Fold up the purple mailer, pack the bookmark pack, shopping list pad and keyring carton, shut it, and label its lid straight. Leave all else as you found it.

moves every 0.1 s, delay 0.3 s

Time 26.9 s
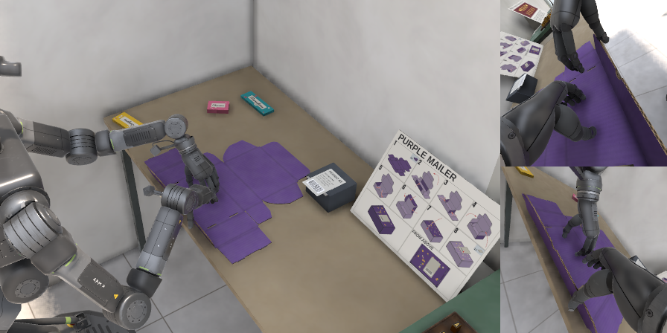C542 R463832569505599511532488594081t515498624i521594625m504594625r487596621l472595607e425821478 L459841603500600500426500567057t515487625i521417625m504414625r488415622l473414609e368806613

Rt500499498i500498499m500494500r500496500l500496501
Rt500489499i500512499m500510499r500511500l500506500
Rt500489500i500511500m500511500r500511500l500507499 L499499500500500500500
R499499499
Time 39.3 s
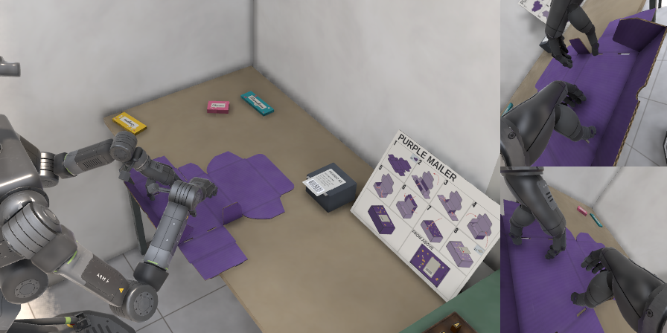C542 R460832578502599516528484595058t515510625i521583625m504583625r488584622l472585609e428819481 L432841596500600500400500508059t515490625i521417625m505416626r488417622l473414609e338824607

R481529488494509501500 L464498544499513495500t500499500
R488529492 L460498538499509496500
R495521496 L455498529499504496500
R499511498 L450498521498499496500e441487502
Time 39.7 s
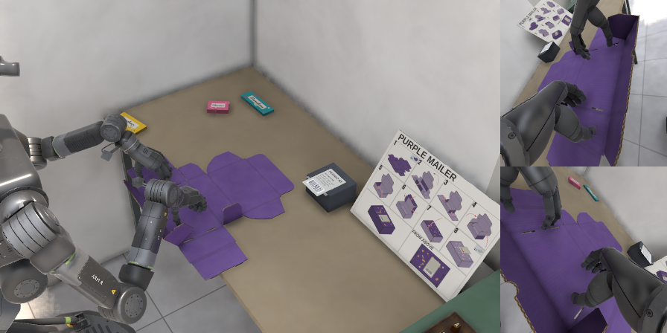C542 R452836572501600503550497586058t515510625i521583625m504583625r488584622l472585609e420823482 L423839609505600498404505527058t515490624i521417625m504416626r488417622l473414609e326818619

L448500513498495496500e438487493
R500506499499500501500t500501500 L451508503498492495500e437490480
R500506499t500501500 L457517492498490492500e439495465
L464524483497489490500e445500452
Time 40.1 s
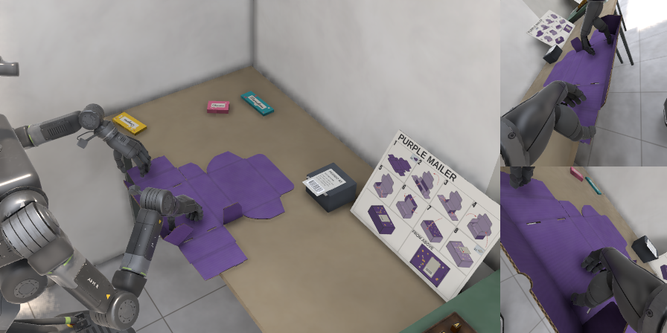C542 R449844570501600501553499585058t515510624i521583625m504583625r488584622l472585609e416826479 L402838622512599496406513533058t515489624i521417625m504416626r488417622l473414609e304812625

Ri501500501m500501501 L470526478498489490500
Rt500502500 L486521476498489492500
L503513474499490493500
Ri501499500 L518505474499492495500
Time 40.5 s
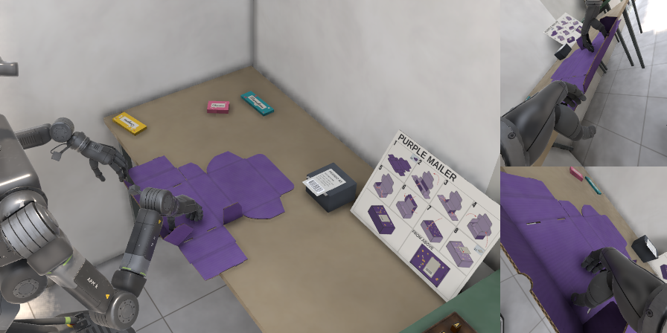C542 R449844570501600501554499584058t515510624i521583625m504583625r488584622l472585609e416826480 L386845619525597495405526519058t515489624i521417625m504416626r488417622l473414609e279809612

L525500477500494497500
L529492490500499502500e531523493
L530485505501505508500e540517522
L530482514501509511500m501500499e546510543
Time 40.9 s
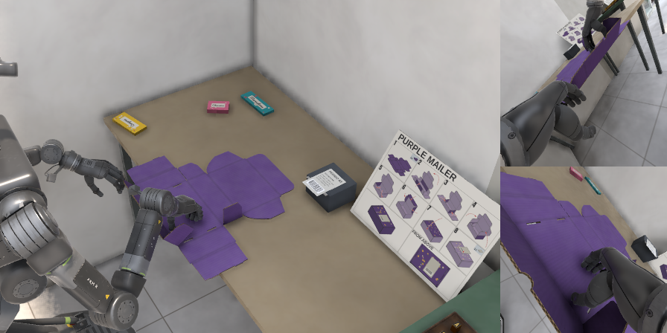C542 R449844570501600501554499584058t515511624i521583626m504583625r488584622l472585609e416826480 L386849610534594498406534507058t515489624i521417625m504416626r488417622l473414609e274814594

Rt501501500i501499499 L529482515501512511500e547502548
Rt501502500 L525484510502517509500e544495547
L523485507502523507500m500499500e542489546
Ri499500500 L521488504502526506500e541487540
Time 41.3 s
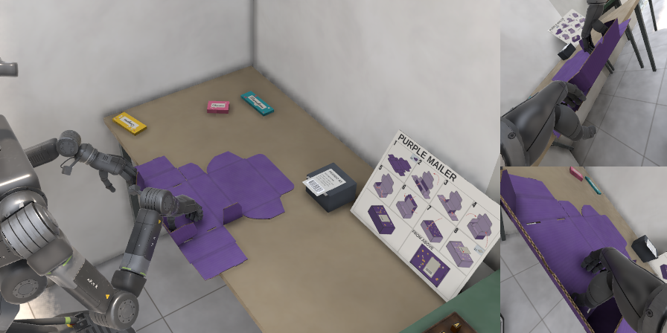C542 R449844570501600501554499584058t515510624i521583626m504583625r488584622l472585609e416826480 L397845609526596497404526512057t515489624i521417625m504417626r488417622l473414609e289821599

Ri499501501 L521489502502526505500
L522491499502527504500
Rt501503500 L522492495503527504500
L524493489504526505500
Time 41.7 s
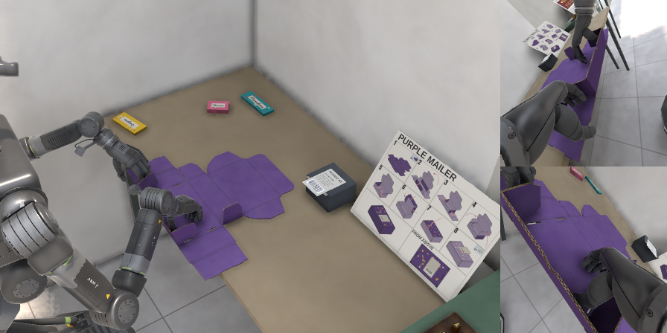C542 R449844570501600501554499584058t515510624i521582625m504583625r488584622l472585609e416826480 L407839613513599494411514544057t515489624i521417625m504418625r488417622l473414609e306818617

L524495482506523506500m499499500
L516500475505514505500
Ri500501500 L506504470504504503500
L497508468502495501500
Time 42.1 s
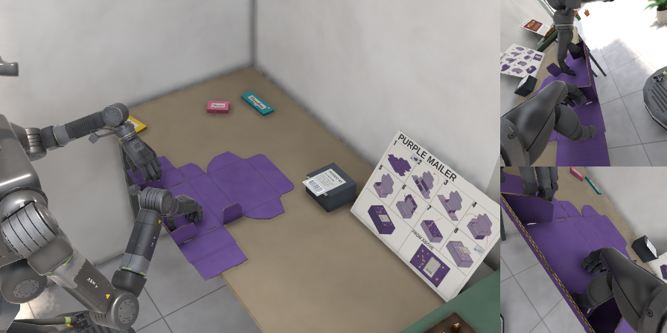C542 R449844570501600501554499584058t515510624i521583626m504583625r488584622l472585609e416826480 L415836610504600496433506574057t515489624i521418625m504417625r488417622l473414609e325813626

L494509469501491500500
Rt501504501 L495506479499493500500i501498500m501500500
hold
hold
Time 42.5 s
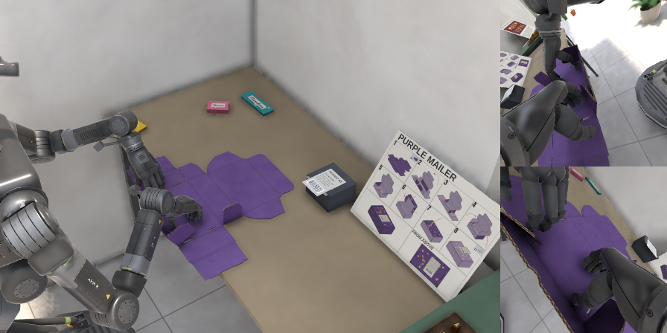C542 R449844570501600501553499585058t515510624i521583626m504583625r488584622l472585609e416826480 L417838599500600500435500576057t515489624i521418625m503417625r488417622l473414609e332814624

Rt501503500 Li501497500
Ri499501500m501501501
Rt501503499i499501499 L507497509500499500500
L518492524498497498500i501497501
Ri500501500m500501501 L528487537497496497500
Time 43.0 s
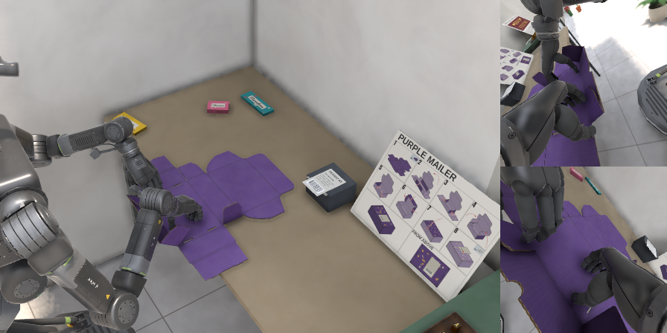C542 R449844570501600501553499585057t515511625i521582626m504583625r488584622l472585609e416826479 L416839595500600500432501573057t515489624i521418625m504417625r488417622l473414609e330816621

Ri500500501m500501501 L531485542497495496500i500501500e522490507
L529484541496494495500
L523484538494494493500i499502500
Ri501499500 L518485536492494490500
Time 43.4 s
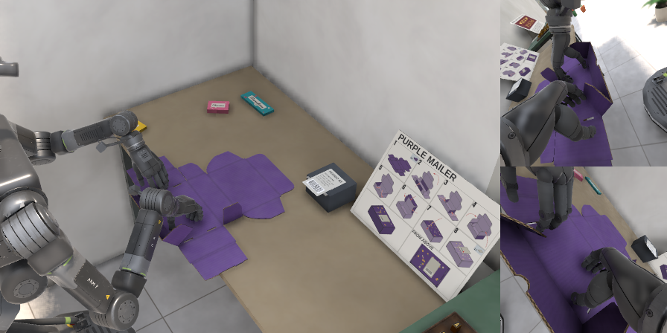C542 R449844570501600501554499584058t516511624i520583625m505583625r488584622l472585609e416826480 L421837601502600498430503571058t515489624i522415626m504417625r488417622l473414609e334814624

Rt500504500 L514485535491493488500
R499506499500500499500 L511486533490493487500
R498506499503500495500m499502501 L510485533490493486500
R497507498505499492500 L510486532490493486500
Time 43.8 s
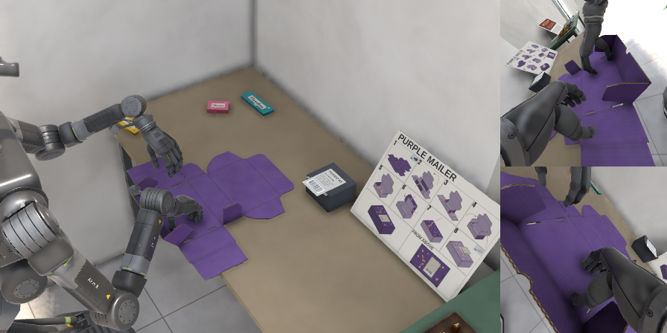C542 R449844570501600501553499584058t515510624i520584626m504583625r488584622l472585609e416826480 L431831617511599491426514565057t515489624i521417626m504417625r488417622l473414609e340811626

R497507498506499490500 L510486532490493486500
R498507498506500490500 L510494525494495487500
R498507498506500490500t501504501 L509507513501497487500
R498507499506500490500 L509519503507499486500
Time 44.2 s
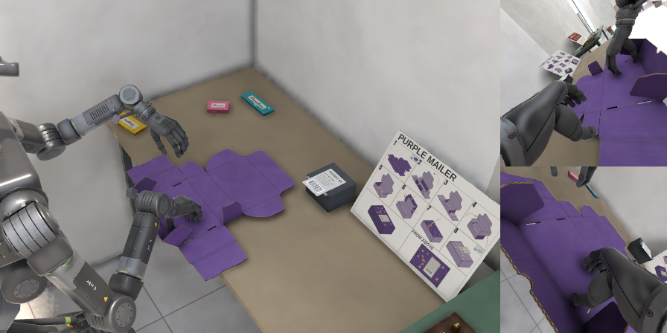C542 R449844570507600505553492584058t515510624i521583625m504582625r488584622l472585609e414827477 L437824632533592478425539553057t515489624i521417626m504417625r488417622l473414609e339811626

R498507499506500490500 L509524499509500486500
R499506499505499492500t501505500m501503501 L509524499510500486500
R500506500 L509525499509500486500
Ri499500500 L510519495507500489500
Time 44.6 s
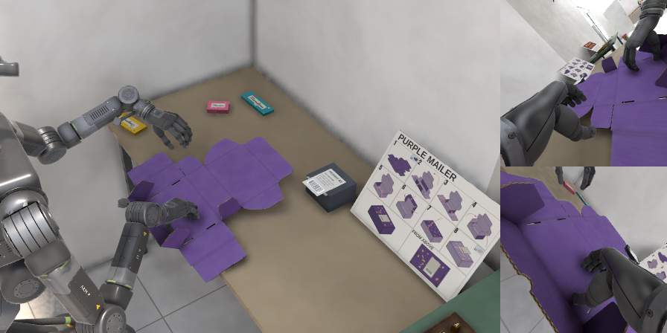C542 R448845570522597514551476583057t514510625i521583625m503582625r488584622l472585609e408829470 L441825639551584478432554549057t515489624i521417626m504417625r488417622l473414609e340813623

L512508487
L511496482
L507486483
Ri501500500 L503480486
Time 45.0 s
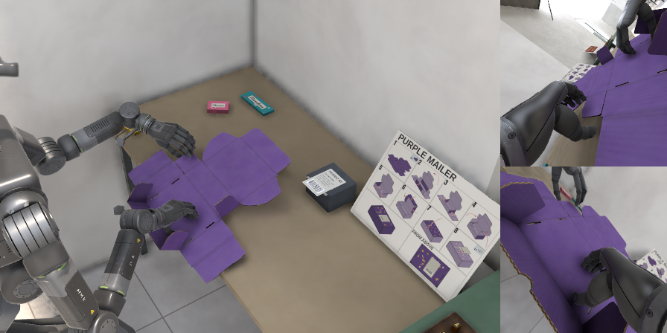C542 R448845570529594519548469582057t515511625i521583625m504583625r488584622l472585609e405829467 L445834638565575488442560556057t515489624i521417626m504417625r488417622l473414609e340818616

Rt502504500 L501477487
Rt502504499 L502477486500500500500
L504479484t501498500
R502504501498500503500 L507486485499500502500t502498500
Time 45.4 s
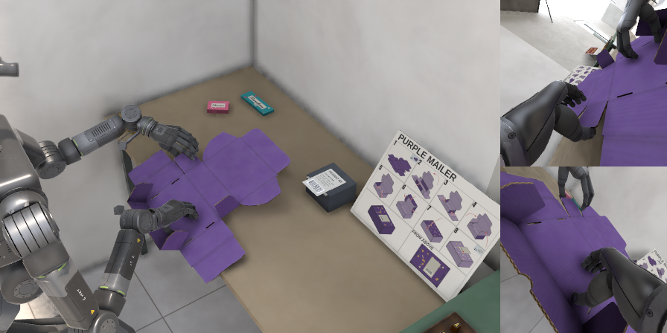C542 R448845570529594519548469582057t515511625i521583625m504583625r488584622l472585609e405829467 L448831632566574489443559557058t514490624i521417626m504417625r488417622l473414609e340819614

R503504502496500507500 L512496489496500506500
R503503502494500510500t501502500 L515503493494500509500t502498500
R503504502493500511500i499500500 L516507495493500510500
R503504502493500511500 L516509495493500510500t501498500
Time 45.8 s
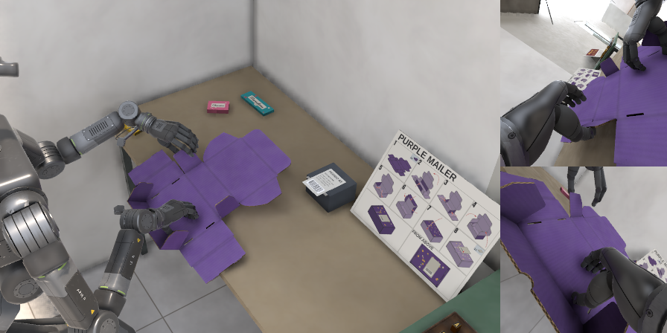C542 R448845570529594519549469582056t515512624i521583625m504583625r488584622l472585609e405829468 L449822627566574489443559557059t514491624i521417626m504417625r488417622l473414609e340819614

R503504502493500511500t501501501 L516510495493500511500t501498500
R503504502492499511500 L516510494493500511500t501498500
R503505502492499512500 L516510493494500510500
R502505501494499510500t501501500 L516511490496500509500
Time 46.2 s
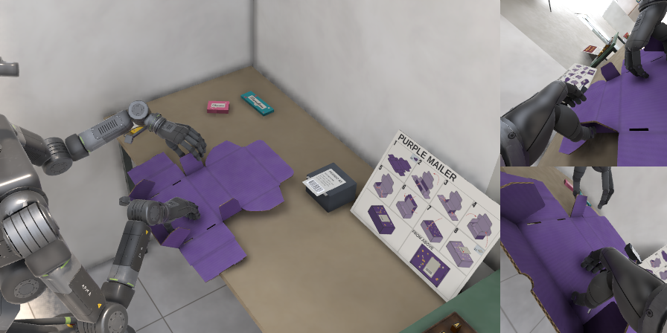C542 R448845570517598511552481583056t515512624i521583625m504583625r488584622l472585609e410828473 L454824623557581482436556552058t515490624i521417626m504417625r488417622l473414609e347816616

Rt501501500 L515510485499500506500
Rt501500500i501501500m501504501 L514511481501500504500t501498500
R499506499499500501500 L512514482502500503500e506498497
L511517484502500503500e504498499
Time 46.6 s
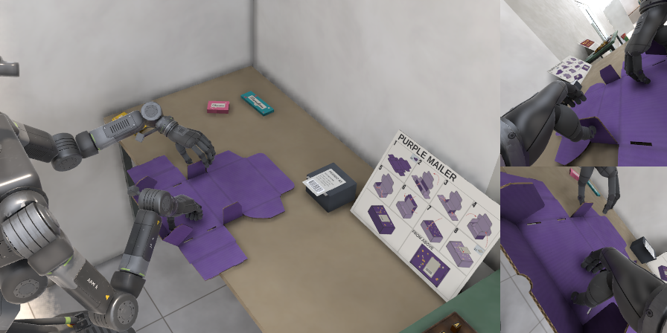C542 R449844571503600502553497585056t515512625i521582625m504582625r488584622l472585609e416826480 L460829621544586475428551547058t515490624i521417626m504417625r488417622l473414609e355812616

L509520487503499503500e505499497
L507517490502499503500
Rt500499500 L503509494
hold
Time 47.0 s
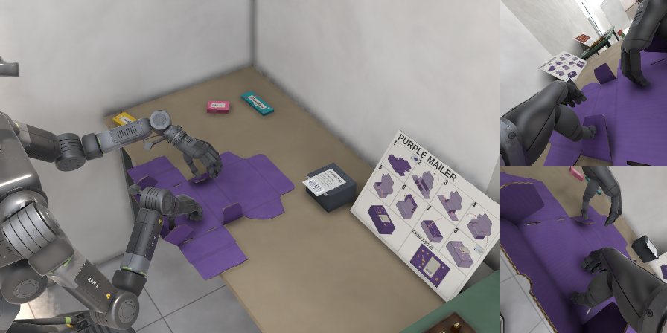C542 R449844570501600501554499584056t516512624i521583625m505583625r488584622l472585609e416826480 L466835613538589476425545548057t515489624i521417626m504417625r488417622l473414609e359811614

Rm500503500
Rt500499500 Lt501500501
L500501500500501500500
Rt500498501i499500500 L496492506501507502500t501501501
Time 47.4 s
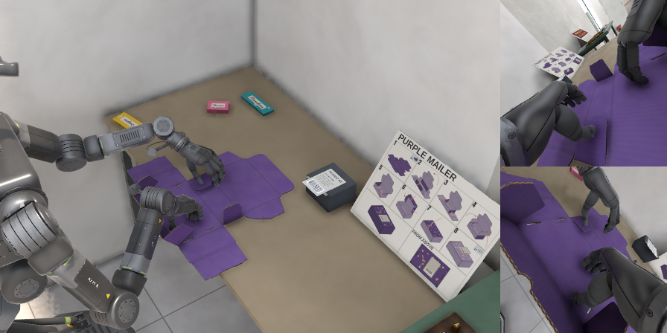C542 R449844571501600500554499584057t515512624i522583625m505583625r488584622l472585609e416826480 L467839611536591478423542548056t515488624i521417626m504417625r488417622l473414609e360811613

Rm499502501 L493482513502512504500
L491480517504513506500
Rt500498500m499502501 L490487516505513509500
Rm500502501 L490493514506512511500t499501499
L491495513506511512500
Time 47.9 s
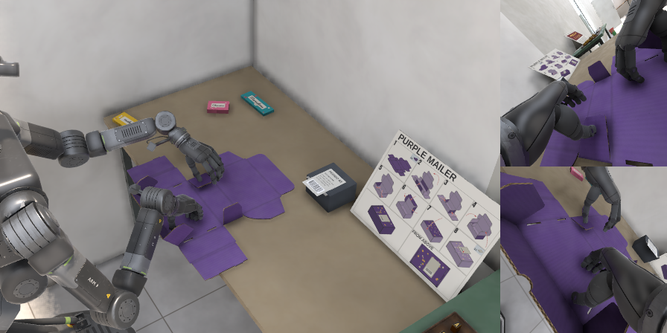C542 R449844571500600501553499584057t515512625i521583625m504584625r488584622l472585609e416826480 L466836613531592477426539555057t516488625i521417626m504417625r488417622l473414609e362807616

L491497512507511511500
Ri500501500 L492497510507511511500
Rt501498499 L493498508508510511500
Ri501501500 L493498507508510511500
